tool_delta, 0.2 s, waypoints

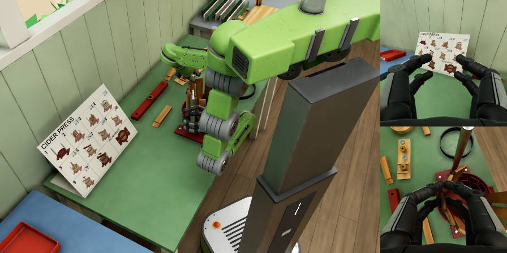R 20 1001 1260, 39 81 44, 74 0 -67, 0, tips 18 -6 146, 18 7 146, -18 10 146, -18 -11 146. L -14 992 967, -100 -1 5, 5 0 100, 42, tips 18 29 146, 18 -29 146, -18 -29 146, -18 29 146. Base. Camera 1228, 0 73 68, 100 0 0

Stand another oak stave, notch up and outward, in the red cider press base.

R500501500500500500500t500502499i500496498m500495498r500504498 L500500500500500500501t500500500i500500500m500500500r500500500 B500500500
